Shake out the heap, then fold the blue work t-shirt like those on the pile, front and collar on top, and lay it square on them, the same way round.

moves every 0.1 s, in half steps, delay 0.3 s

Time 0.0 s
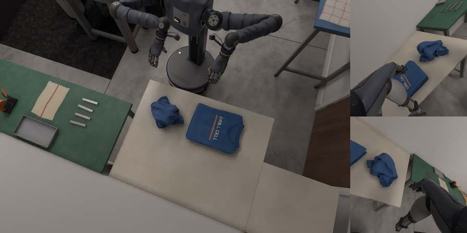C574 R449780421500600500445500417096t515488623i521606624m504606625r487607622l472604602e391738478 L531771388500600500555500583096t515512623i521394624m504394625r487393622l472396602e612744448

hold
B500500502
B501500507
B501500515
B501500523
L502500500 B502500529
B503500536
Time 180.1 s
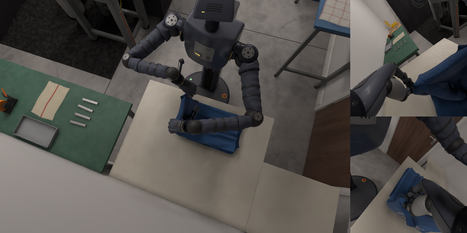C574 R497789368494600502594506466001t515537624i522553626m504554626r487548622l472549609e408761406 L476786312494600502595506469000t515465624i521450625m508452626r487453621l472451610e577754315

R560500479501500506500 L565502476503500507500
R562500480503500507500 L565500476503500505500
R560498479 L560500479503500505500
R554498482501500504500 L556500480501500504500
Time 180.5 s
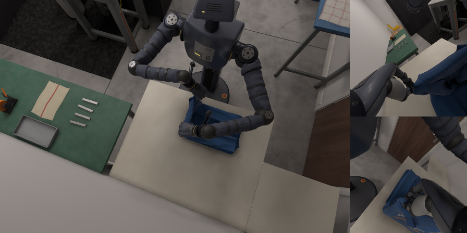C574 R510789363489599504593512466001t515537624i522553626m504554626r487548622l472549609e419757392 L490786307489599503595511470000t515465624i521450625m508452626r487453621l472451610e591756318

R540500487501500504500 L545500484501500504500
R529500490 L529500490e526494510
R514500495 L514498495
L502498499
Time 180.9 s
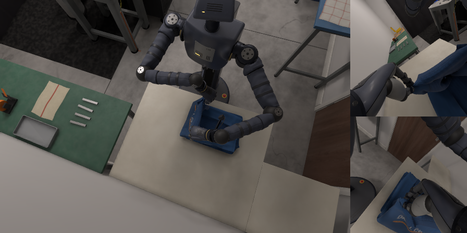C574 R523789358484599506593517466001t515537624i522553626m504554626r487548622l472549609e432755382 L503786302485599505594516470000t515465624i521450625m508452626r487453621l472451610e603757322

hold
R500498502
hold
hold
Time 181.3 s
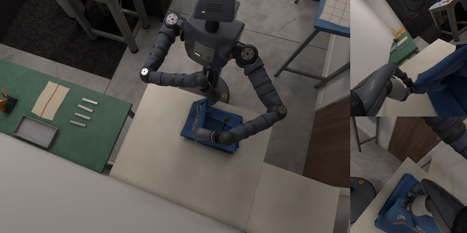C574 R527789357483598506593518466001t515537624i522553626m504554626r487548622l472549609e436754380 L507786301484599505594517470000t515465624i521450625m508452626r487453621l472451610e606756323

hold
R500498502
hold
hold
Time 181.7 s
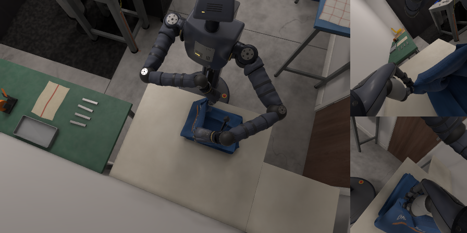C574 R527789357484598506593517466001t515537624i522553626m504554626r487548622l472549609e436754380 L507786301484599505594517470000t515465624i521450625m508452626r487453621l472451610e606756323

R502500500
hold
hold
R498500501 L498500501 B500500501
L496500501 B500500503
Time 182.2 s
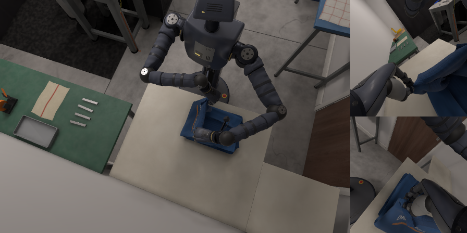C574 R527789357484598506593517466001t515537624i522553626m504554626r487548622l472549609e436754380 L507786301484599505594517470000t515465624i521450625m508452626r487453621l472451610e606756323

R498498501 L496500501500502500500 B500500505
R498498501500502502500 L496500501 B500500507
R496500501 L493498503500502500500 B500500509
R494500501500502500500 L489498502500502500500 B501500511
R491500502500504500500 L485500503500504500500 B501500512
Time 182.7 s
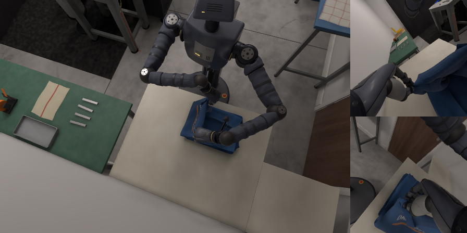C574 R527789357484598506593517467001t515537624i522553626m504554626r487548622l472549609e436754379 L507786301484599505594517470000t515465624i521450625m508452626r487453621l472451610e606756323

R487500501500504500500 L481500504500504500500 B500500513
R485500501500504500500 L476500505500504500500 B500500515
R487498503500506500500 L476498507500506500500 B501500517
R485498503500506500500 L473498508500506500500 B501500518
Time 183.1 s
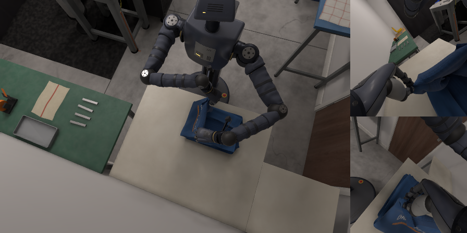C574 R528789357483598506593518468001t515537624i522553626m504553626r487548622l472549609e437754377 L509786300484599505594517471000t515465624i521450625m508452626r487453621l472451610e607756324

R481500502502506500500 L470500505500506500500 B501500519
R481500504502508500500 L466500506500506502500 B501500520
R479500503500508500500 L463500508500508502500 B501500521
R479500503500508500500 L463500508500508500500 B501500521
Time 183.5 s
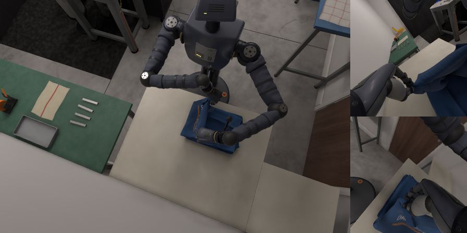C574 R529789357483598505593518469001t515537624i522553626m504553626r487548622l472549609e437754373 L511786300484599505595517472000t515465624i521450625m508452626r487453621l472451610e608757326

R477500503500508500500 L461498507500508500500 B501500522
R477500503500508500500 L459498507500508500500e464494485 B501500523
R477500503500508500500 L457500508500508500500 B501500524
R476500505500508500500 L457500508500508500500 B501500524
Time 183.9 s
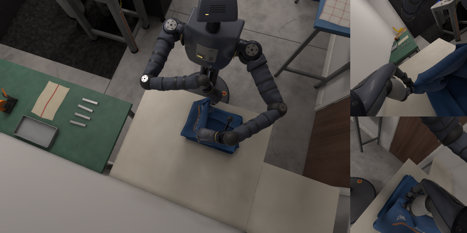C574 R529789357483598506593518469001t515537624i522553626m504553626r487548622l472549609e437754369 L512786300484599505595517473000t515465624i521450625m508452626r487453621l472451610e608758327

R474500504500510502500 L457500508500510500500 B501500524
R473498502500510502500 L455498510498510500500 B501500524
R473498502500510500500 L455498510498508500500 B501500523
R472500504500510500500 L455500508500508502500 B501500523
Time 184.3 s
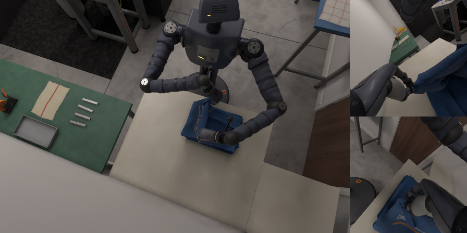C574 R530789357483598505594518470001t515537624i522553626m504553626r487548622l472549609e437754365 L512786300484599505595517474000t515465624i521450625m508452626r487453621l472451610e607758329

R474500504500508500500 L455500508500510502500 B500500523
R475500502502508500500e473496512 L457500508500510500500 B500500523
R475500502502510500500e473492512 L456498510500508500500 B501500521
R475500502500510500500 L457498508500508500500 B501500520
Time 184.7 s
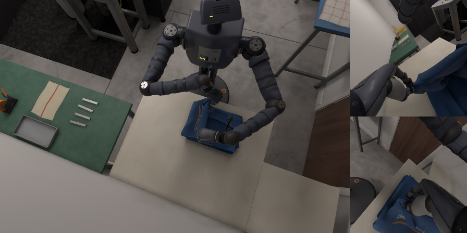C574 R530789357483598505594518470001t515537624i522553626m504553626r487548622l472549609e437754360 L512786300484599505595517474000t515465624i521450625m508452626r487453621l472451610e606758331

R477500503500508500500 L457500506500510500500 B501500520
R477498503500508500500 L461500507500508500500e465492490 B501500519
R479498503500508500500 L465500508500508500500 B501500517
R481500502500506502500 L465500508500508500500 B501500516
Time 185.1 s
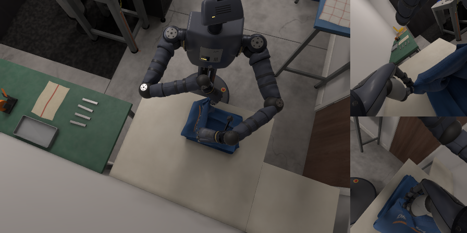C574 R529789357483598506593518469001t515537624i522553626m504553626r487548622l472549609e436753356 L512786300484599505595517473000t515465624i521450625m508452626r487453621l472451610e604758333

R481500502500506502500 L466498506500506500500 B500500515
R481500502500506500500 L470498505500506500500 B500500513
R483500502500506500500 L472500506500506500500 B501500511
R485500503500506500500 L474500504500504500500 B501500510
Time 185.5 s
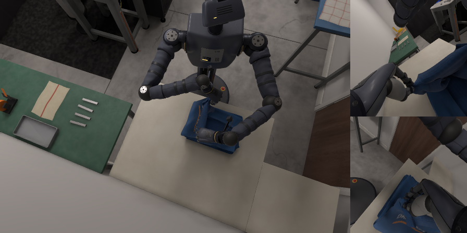C574 R529789357483598506593518469001t515537624i522553626m504553626r487548622l472549609e436754353 L511786300484599506595517472000t515465624i521450625m508452626r487453621l472451610e602757335

R487500501500506500500 L479500503498504500500 B500500508
R490500500 L483500504498504501500 B500500506
R491498502500502500500 L485498505500504502500 B500500504
R493498503500502500500 L487500503
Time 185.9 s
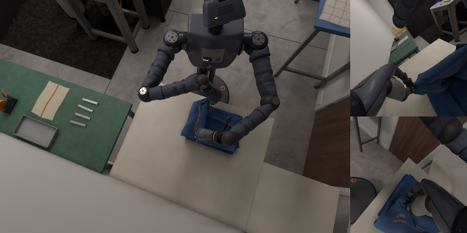C574 R528789357483598506593518468001t515537624i522553626m504553626r487548622l472549609e436754351 L510786300484599506594517472000t515465624i521450625m508452626r487453621l472451610e599757336

R494500501500502500500 L489500502500502500500
R496500499500502500500 L492500500
L496498501
R500500502 L498498501
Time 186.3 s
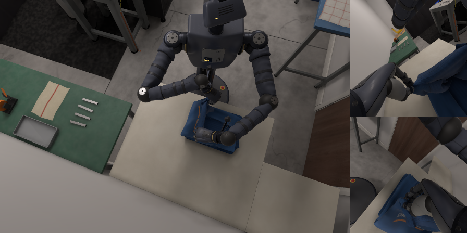C574 R527789357483598506593518467001t515537624i522553626m504553626r487548622l472549609e435754351 L508786301484598505594517471000t515465624i521450625m508452626r487453621l472451610e598757337

hold
hold
hold
R509504498500500502500 L509504496
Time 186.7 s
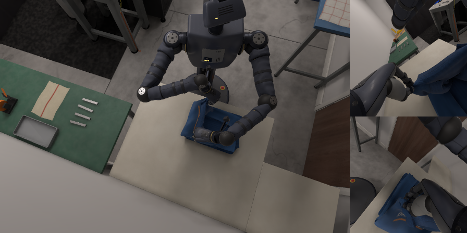C574 R526789357483598506593518467001t515537624i522553626m504553626r487548622l472549609e434754351 L507786301484599505594517470000t515465624i521450625m508452626r487453621l472451610e596757336

R520508494501500504500 L522508493501498502500
R531512489503500505500 L535514490503498507500
R542518485503500507500 L544518486504498509500
R547522484502500509500 L550522481504496507500
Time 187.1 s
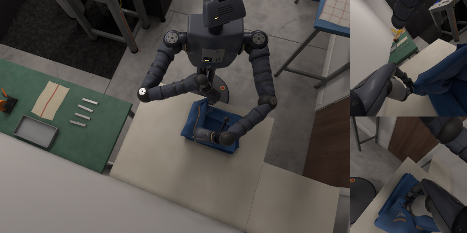C574 R527790357482598506592519466001t515537624i522553626m504553626r487548622l472549609e435754351 L508787300484598505594517470000t515465624i521450625m508452626r487453621l472451610e597757336

R547524484502500509500 L550526479504496507500
R547526484502500509500 L549528483504498509500
R546528486504500509500 L549530483504496509500
R544528486504500507500 L549530483504496507500
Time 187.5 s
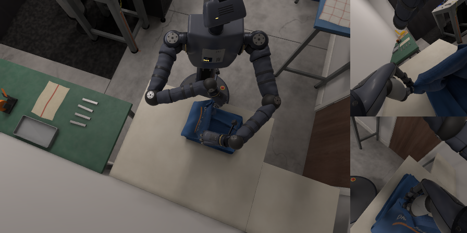C574 R536794354477597508591525467001t515537624i522553626m504553626r487548622l472549609e445754346 L517791297478597508593524473000t515465624i521450625m508452626r487453621l472451610e603762338

R544530486503500507500 L547532484504496507500e522516511
R542532485500500508500 L545532484504496507500e520514511
R541532485502500509500 L542534485504498507500e514516511
R540532487503500507500 L542536485503498507500e510518511
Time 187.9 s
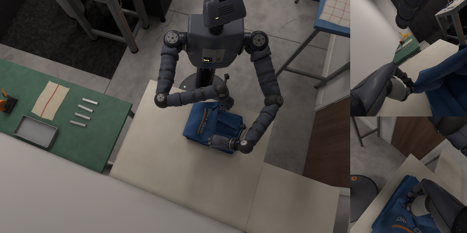C574 R546800350470595511589532468001t515537624i522553626m504553626r487548622l472549609e458756343 L528797293471595510592531476000t515465624i521450625m508451626r487453621l472451610e609767341

R540534487503500507500 L541540485503496507500e508518510
R540538487503500507500 L539540484504496507500
R538540488501500506500 L539542484504496507500
R536540488501500506500 L538544486505496505500
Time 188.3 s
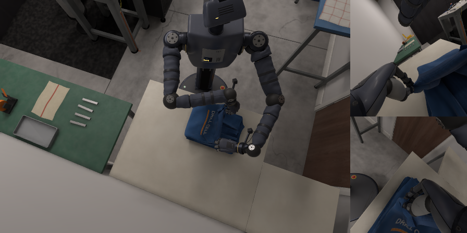C574 R555807347464592513587538469001t515537624i522553626m504553626r487548622l472549609e470758342 L537805290465593512591537480000t515465624i521450625m508451626r487453621l472451610e612771344

R536540488503500507500 L536544488505498505500
R533538489503500505500 L531542489503498507500
R529536490501500504500 L529542490503496505500
R520530492499500504500 L522534493503498503500
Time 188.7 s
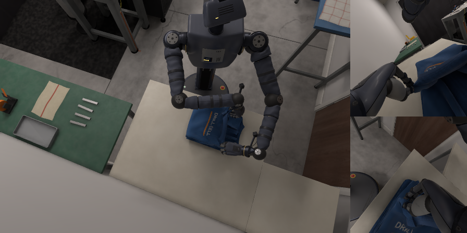C574 R563816344459590515585544470001t515537624i522553626m504553626r487548622l472549609e481761343 L546815287460591514589542484000t515465624i521450625m508451626r487453621l472451610e612775346

R514520495500500502500 L514522493501498502500
R507510497 L507510496
R502502500
R501500502500500500500
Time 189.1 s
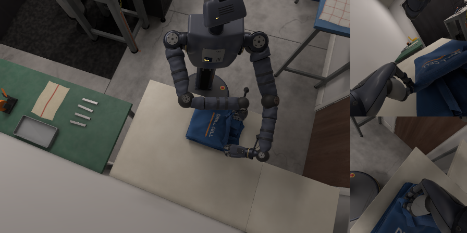C574 R569824342456588516583547470001t515537624i522553626m504553626r487548622l472549609e490764345 L552823285456588516588546486000t515465624i521450625m508451626r487453621l472451610e608777345

hold
hold
hold
hold
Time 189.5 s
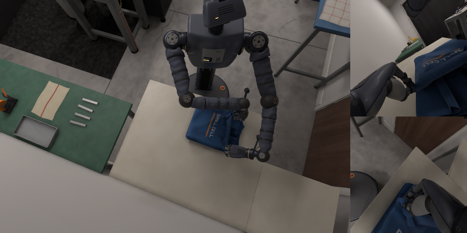C574 R570824342456588516583547470001t515537624i522553626m504553626r487548622l472549609e491765346 L552824284456588515588546487000t515465624i521450625m508451626r487453621l472451610e607777345

Le505494497
hold
R500498500 Le505488497
R502500499
R504502499 L504502499
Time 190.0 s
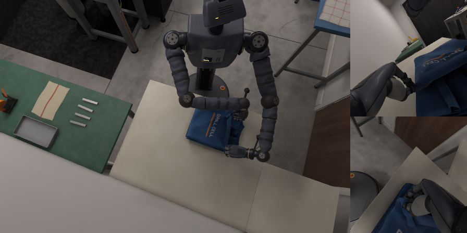C574 R570825342456588516583547470001t515537624i522553626m504553626r487548622l472549609e491765346 L552824284456589515588546487000t515465624i521450625m508451626r487453621l472451610e608777345

R511506498 L509506498
R515508497 L513510497
R515510495 L514512495
R514512495 L512516495
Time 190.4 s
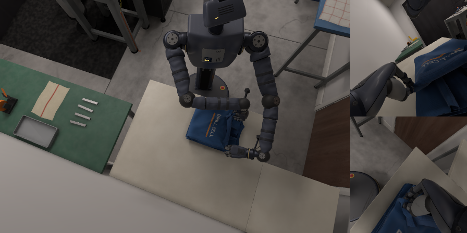C574 R570825342456588516583547470001t515537624i522553626m504553626r487548622l472549609e492765346 L553824284456589515588546487000t515465624i521450625m508451626r487453621l472451610e608775344

R511514496 L509518496
R509516498 L507518497
R506514499e511516507 L504514499
R504510501e504520507 L502512500
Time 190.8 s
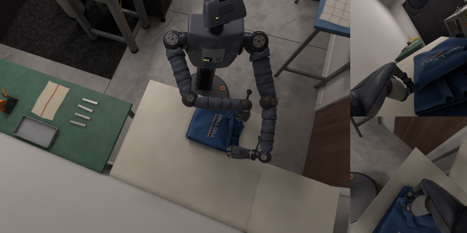C574 R574827341455588516583547470001t515537624i522553626m504553626r487548622l472549609e495766347 L556827283456588515588546487000t515465624i521450625m508451626r487453621l472451610e605775343

R502506500i497479490e503516505 L502508500
hold
hold
hold
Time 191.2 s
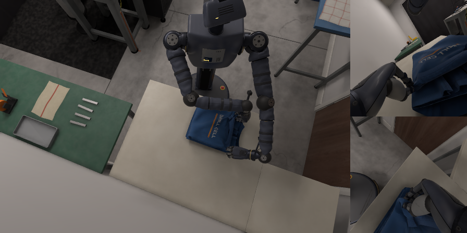C574 R575830341456588516583547470001t515537624i522553626m504553626r487548622l472549609e497769349 L556830283456588515588546487000t515465624i521450625m508451626r487453621l472451610e601775342

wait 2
R500500500
hold
R500500500499500498500 L500500498499500498500
R500500500497500493500 L500500498497500493500
R500500502498500491500 L502500499496500489500
R500500502498500491500 L502500499495500486500
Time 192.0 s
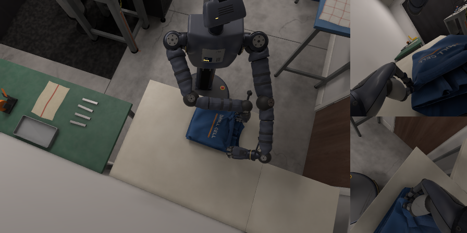C574 R575830341456588516583547470001t515537624i521553626m504553625r487548622l472549609e497770349 L556830283456589515588546487000t515465624i521450625m508451626r487453621l472451610e600775342

R500500500497502493500 L502500499495500488500
R500500500497500493500 L502502499496500489500
R500500500497500493500 L500502500497500493500
L500500500
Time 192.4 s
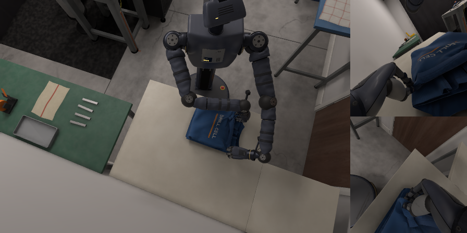C574 R575830341461591514586542469001t515537624i521553626m504553625r487548622l472549609e494771348 L557831283463592513591539486000t515465624i521450625m508451626r487453621l472451610e605775343

hold
hold
hold
hold
